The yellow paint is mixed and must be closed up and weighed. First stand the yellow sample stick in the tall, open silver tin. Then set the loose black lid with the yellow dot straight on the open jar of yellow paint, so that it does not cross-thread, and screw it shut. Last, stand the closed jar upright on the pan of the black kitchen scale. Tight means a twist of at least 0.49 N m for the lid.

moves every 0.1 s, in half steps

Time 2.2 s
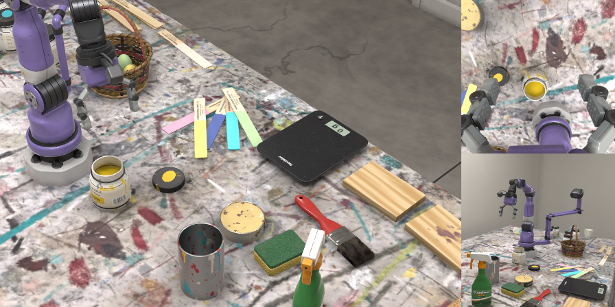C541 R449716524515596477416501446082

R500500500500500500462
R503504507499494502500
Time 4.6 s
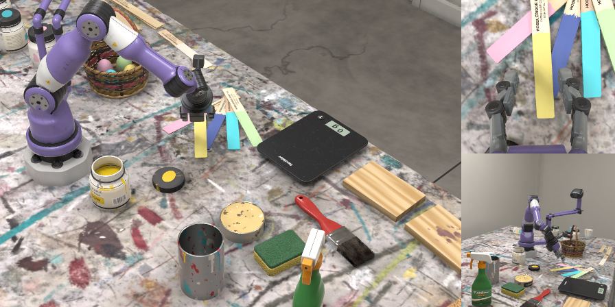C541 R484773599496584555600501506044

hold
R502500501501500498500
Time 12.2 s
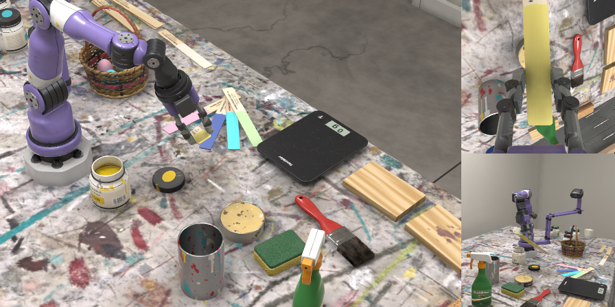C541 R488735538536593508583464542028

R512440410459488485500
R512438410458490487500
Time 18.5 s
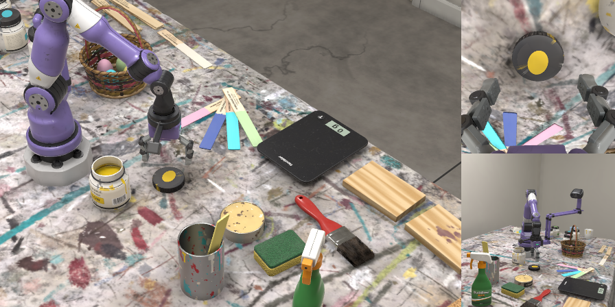C541 R469776563500600500401500511082

R500522500
R500536500
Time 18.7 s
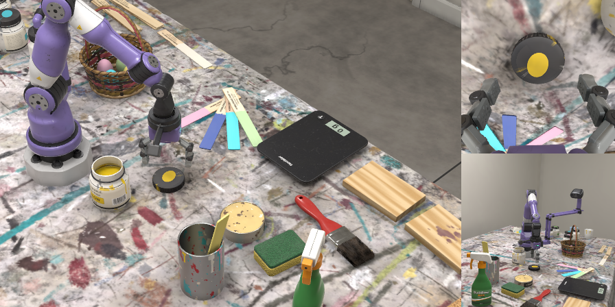C541 R469778563500600500401500511082

R500546500
R500544500
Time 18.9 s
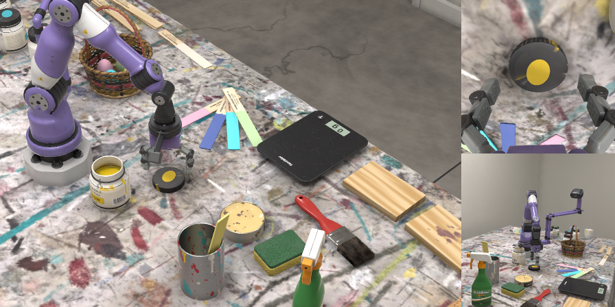C541 R469784563500600500401500511082

R500538500
R500524500
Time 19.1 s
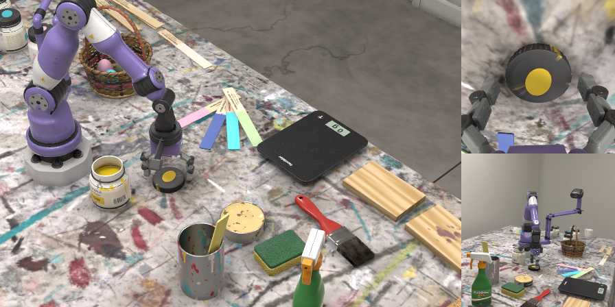C541 R469788563500600500401500511082

R500512500
hold
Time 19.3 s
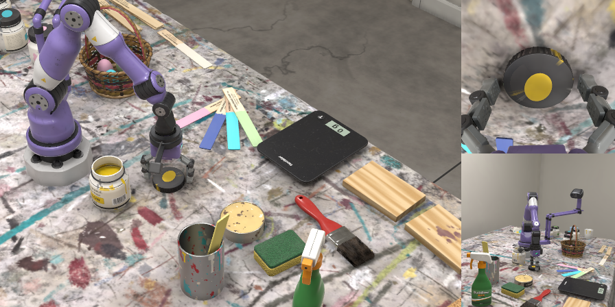C541 R469790563500600500401500511082

hold
R500500500500500500460
R500500500500500500460
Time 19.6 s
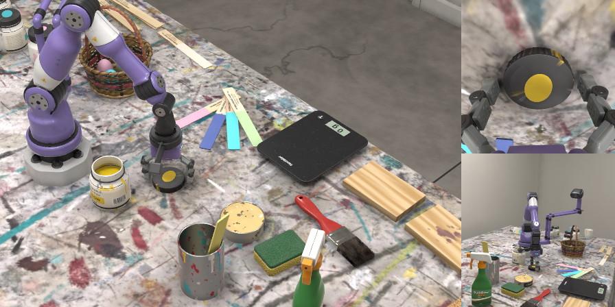C541 R469790563500600500401500511082

R500500500500500500460
hold
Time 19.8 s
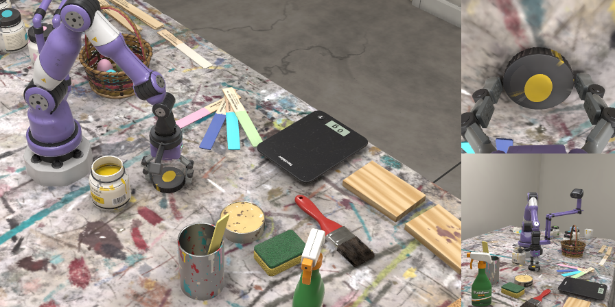C541 R469790563500600500401500511072

R500500500500500500460
R500500500500500500490
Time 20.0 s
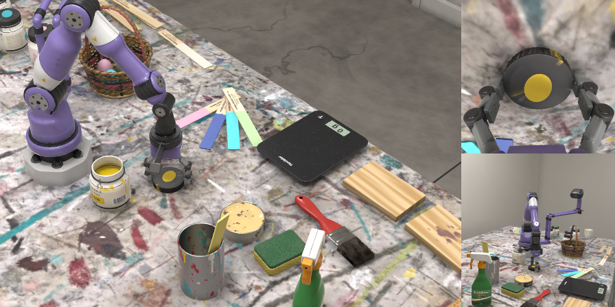C541 R469790563500600500401500511070

R500500500500500500490
R500500500500500500490
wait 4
R500488500
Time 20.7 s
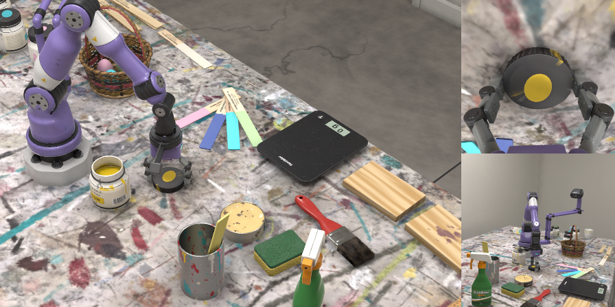C541 R469790563500600500401500511070

R500472500
R497450498500498500500
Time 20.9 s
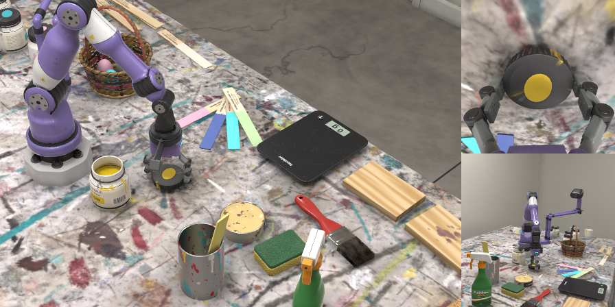C541 R469787563500600500401500511070

R493432493500494500500
R485422483500486500500
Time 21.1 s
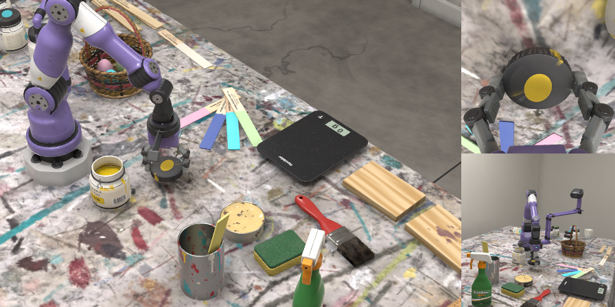C541 R468779562501600500400501509070

R473416475499476502500
R462418470501468503500
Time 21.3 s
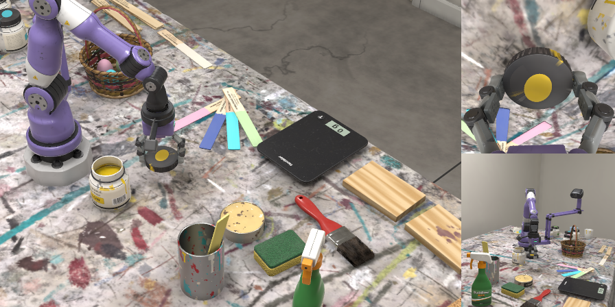C541 R465769559501600500400501500070

R453422466501464503500
R441434466499456502500
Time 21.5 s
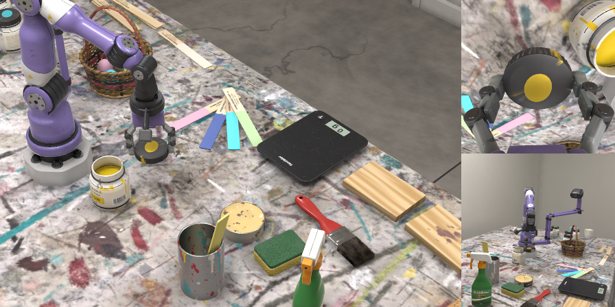C541 R460761556500600500401501486070

R430452468499450502500
R422480473499448502500
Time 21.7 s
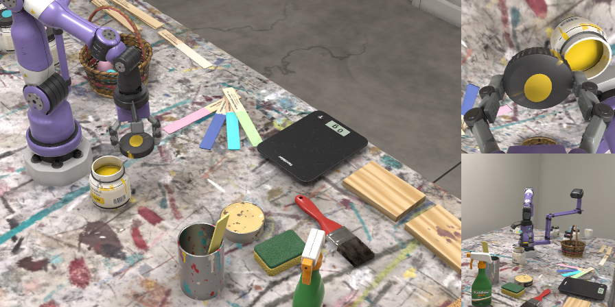C541 R453755552501600500405501468070

R424502481501448503500
R442514490501460503500
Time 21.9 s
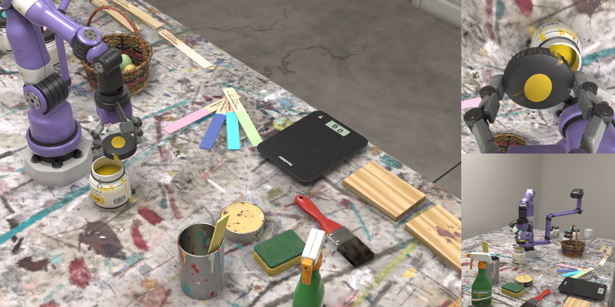C541 R444755550501600500413501450070

R462518496499476502500
R482512498499488502500
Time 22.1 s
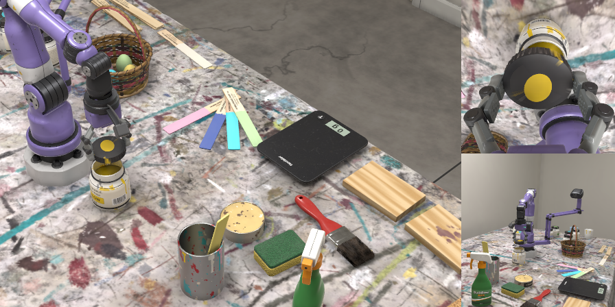C541 R440756549501600500418501443070

hold
R498500499
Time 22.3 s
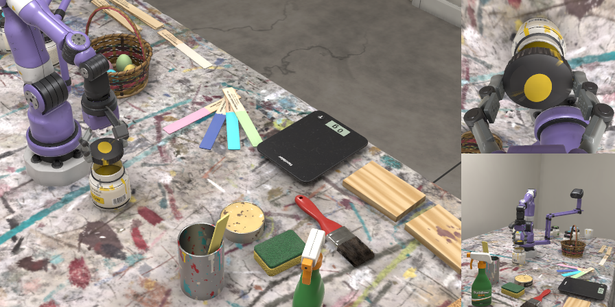C541 R439757549500600500420500441070

hold
hold
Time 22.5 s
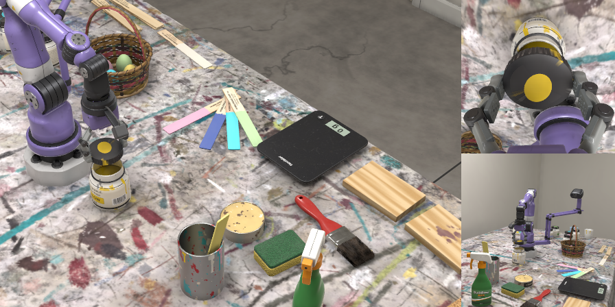C541 R439757549500600500420500440070

R500508500
R499516502
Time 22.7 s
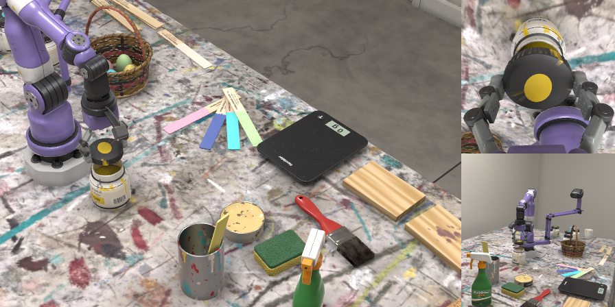C541 R439758549500600500420500440070

R499526502
R500532500
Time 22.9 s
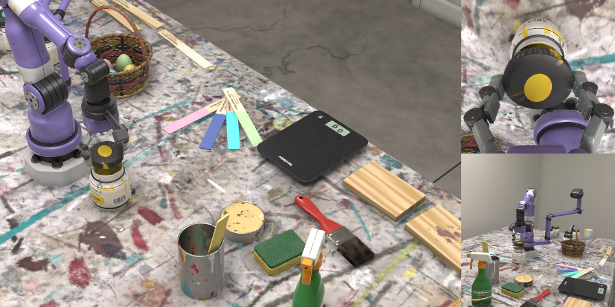C541 R439761549500600500420500441070

R500528500
R499522502
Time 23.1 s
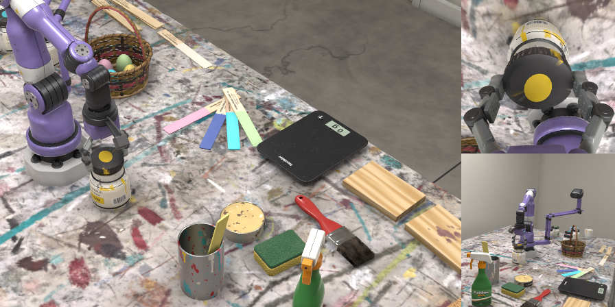C541 R439764549500600500420500441070

R500514500
R500508500
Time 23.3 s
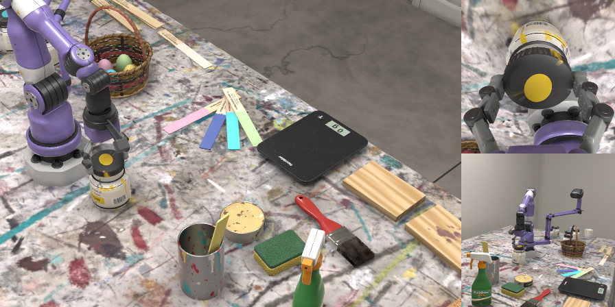C541 R439766549500600500420500441070

hold
hold
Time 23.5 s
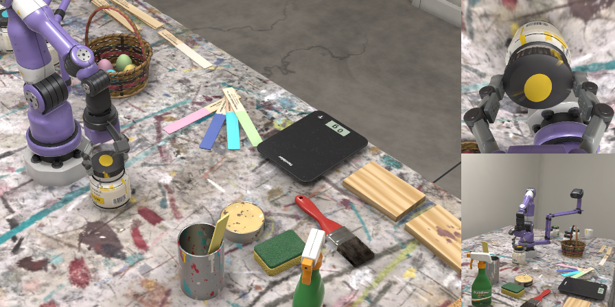C541 R439766549500600500420500441070

hold
R501504498
R500510500
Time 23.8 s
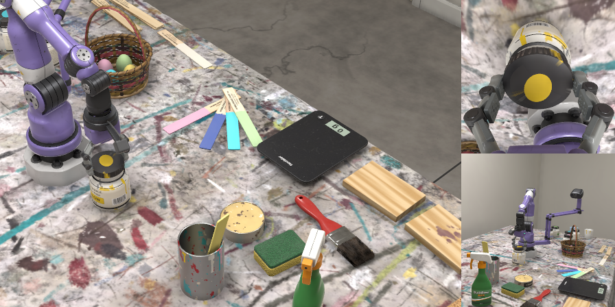C541 R439767549500600500420500441070

R500512500
R500508500500502500500
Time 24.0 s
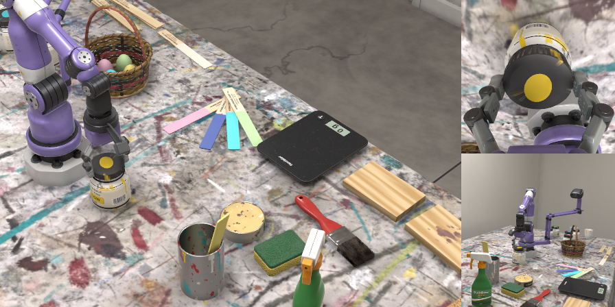C541 R439768549500600500420500441070

R500506500500520500500
R500506500500544500500
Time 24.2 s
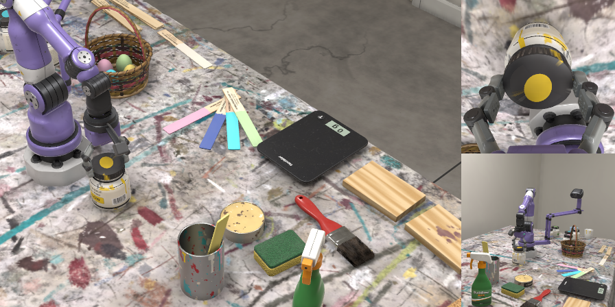C541 R439768549500600500416500446070

R500508500500572500500
R500508500500594500500
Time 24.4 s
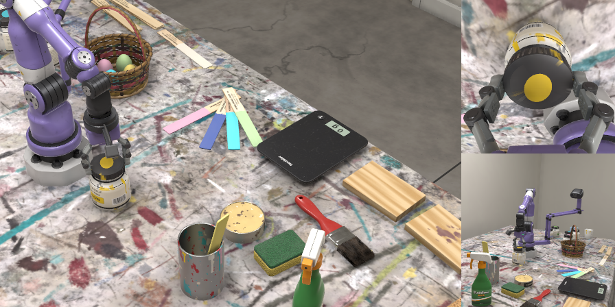C541 R439768549500600500405500469070

R500508500500602500500
R500508500500602500500
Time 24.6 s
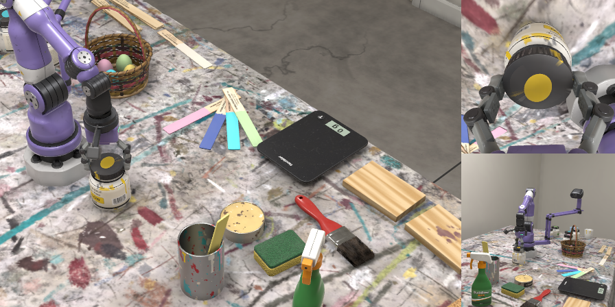C541 R439768549500600500400500507070

R500508500500604500500
R500508500500604500500
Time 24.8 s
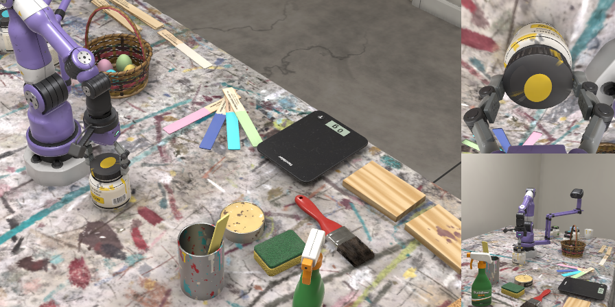C541 R439768549500600500411500545070

R500508500500602500500
R500508500500604500500
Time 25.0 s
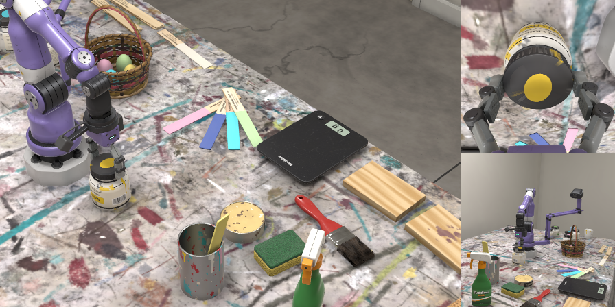C541 R439768549500600500427500569070

R501508498500604500500
R501508498500602500500
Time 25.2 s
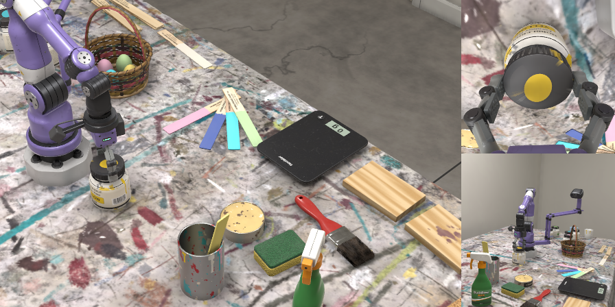C541 R439768549500600500468500595070

R500508500500602500500
R500508500500604500500
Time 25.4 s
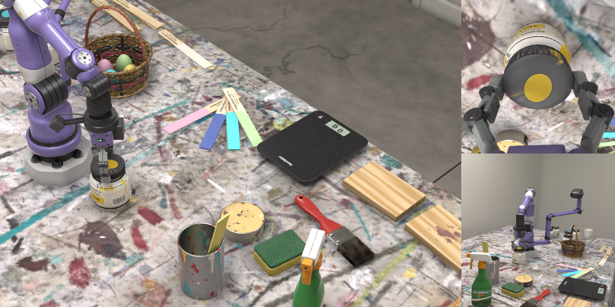C541 R439768549500600500506500600070

R500508500500604500500
R500508500500604500500
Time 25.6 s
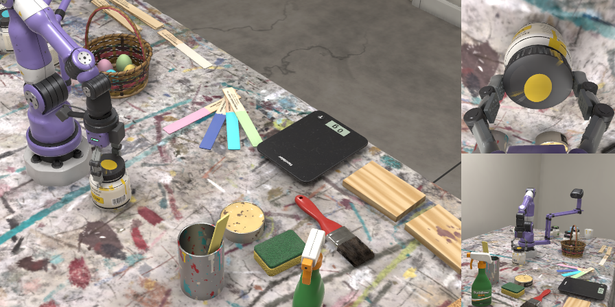C541 R439768549500600500544500590070

R500508500500604500500
R500508500500602500500
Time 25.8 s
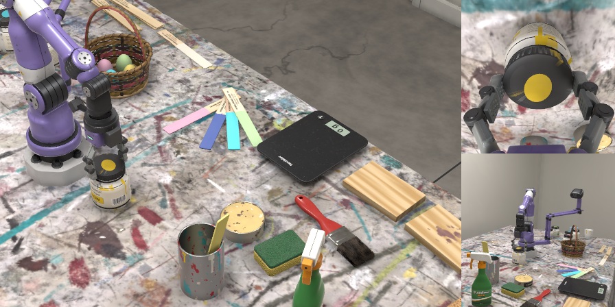C541 R439768549500600500575500566070

R498508499500602500500
R498508499500604500500
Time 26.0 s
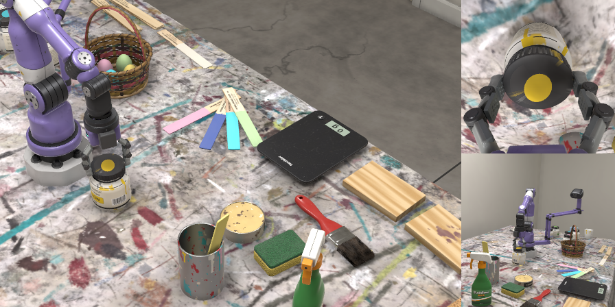C541 R439768549500600500594500533070

R498508499500604500500
R498508499500604500500
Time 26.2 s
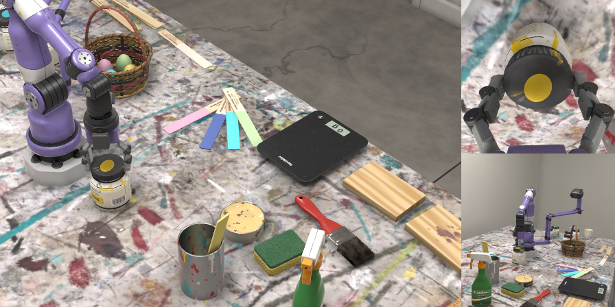C541 R439768549500600500600500494070

R497508501502604501500
R497508501500596500500
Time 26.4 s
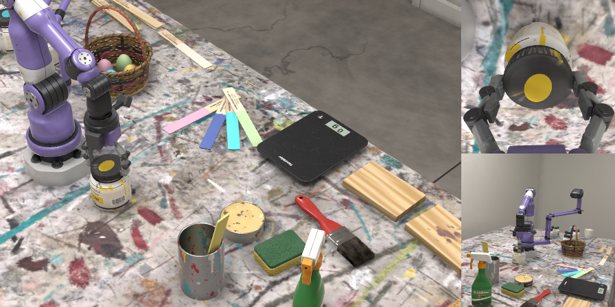C541 R439768549500600500590500456070

R497508501500560500500
R499508502
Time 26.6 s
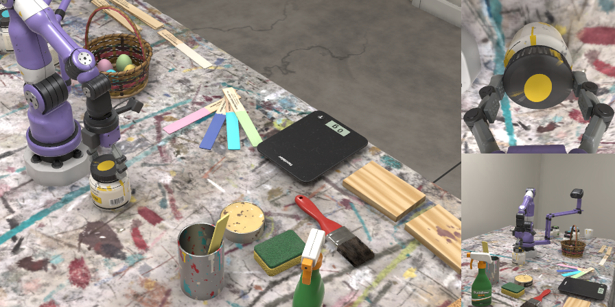C541 R439768549500600500577500436070

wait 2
R499508502500502500512
hold
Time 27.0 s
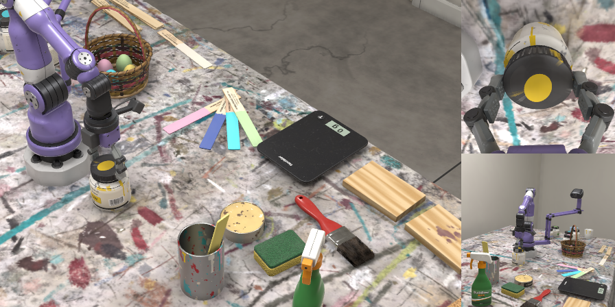C541 R439768549500600500576500435070

hold
hold
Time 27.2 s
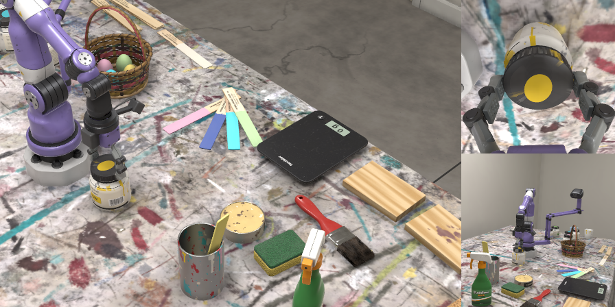C541 R439769549500600500575500434075

hold
hold
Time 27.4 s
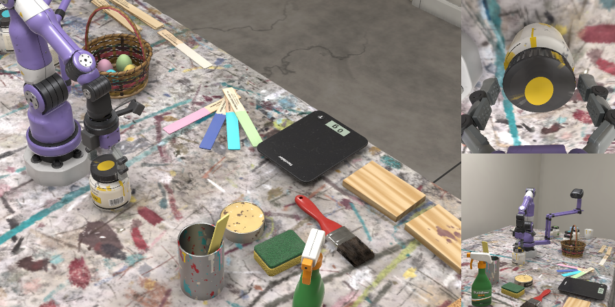C541 R439770549500600500575500434082

R500486500
R501462498
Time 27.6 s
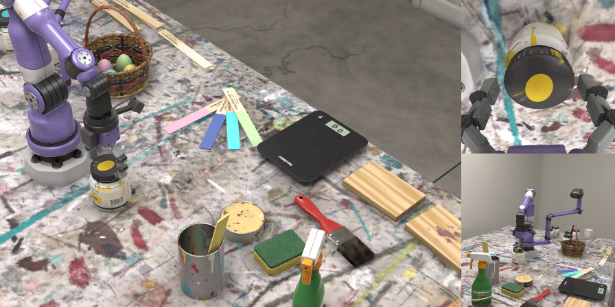C541 R439767549500600500575500434082

R501460498500500500472
R500480500
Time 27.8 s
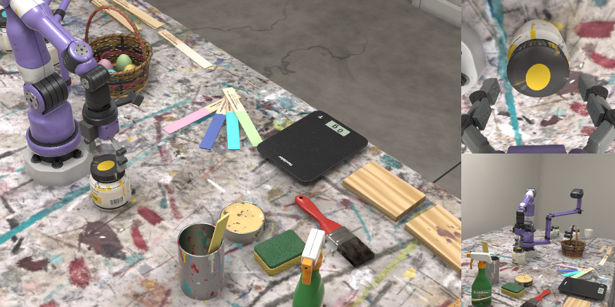C541 R439763549500600500575499434082

hold
hold
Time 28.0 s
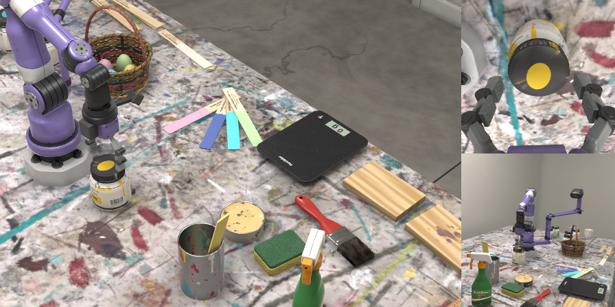C541 R439763549500600500575500434067

hold
hold
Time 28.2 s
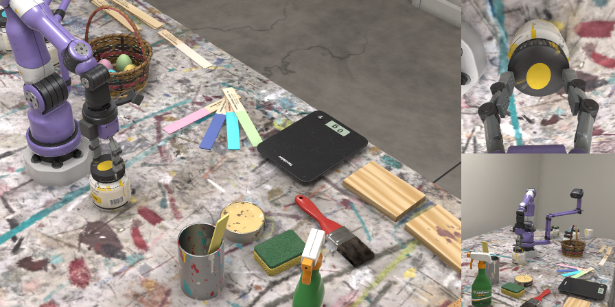C541 R439763549500600500575500434053

R500506500
R500514500
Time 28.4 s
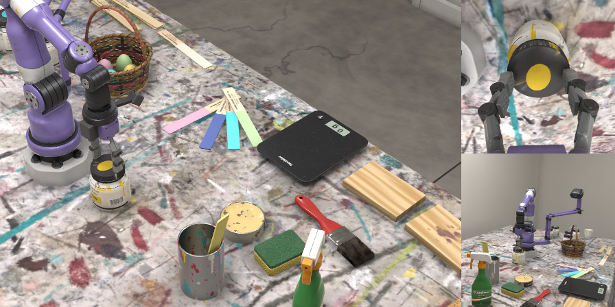C541 R439764549500600500575500434054

R500518500
R500518500
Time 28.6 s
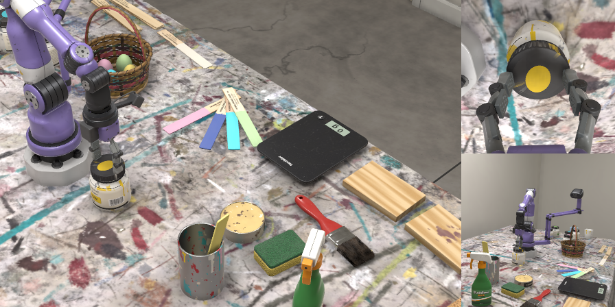C541 R439765549500600500575500434056

R500520500500510500500
R500518500500528500500
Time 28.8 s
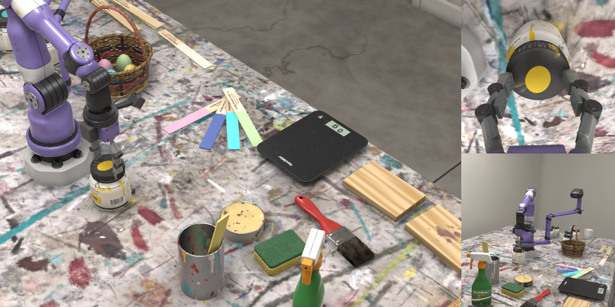C541 R439765549500600500572500430057

R500518500500540500500
R500518500500544500500
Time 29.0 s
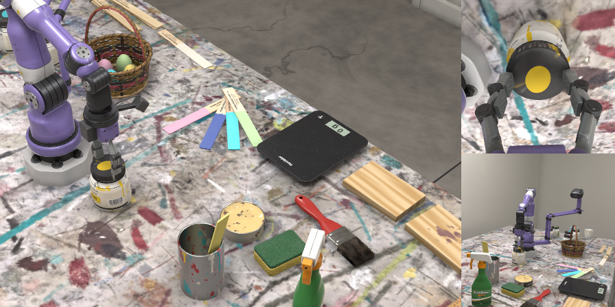C541 R439765549500600500560500420056

R499518502500546500500
R497518501500546500500
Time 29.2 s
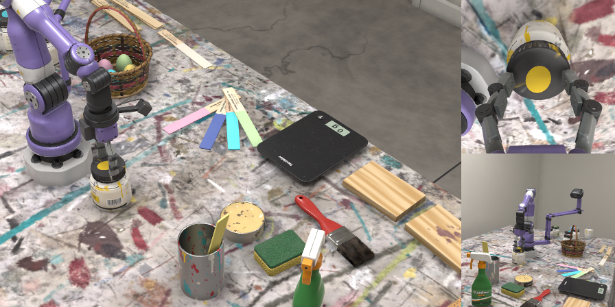C541 R439765549500600500546500411056

R497518501500546500500
R497518501500546500500
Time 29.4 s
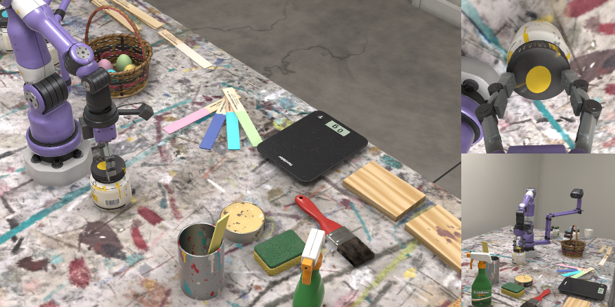C541 R439765549501600500531500405056

R497518501500546500500
R497518501501548503500
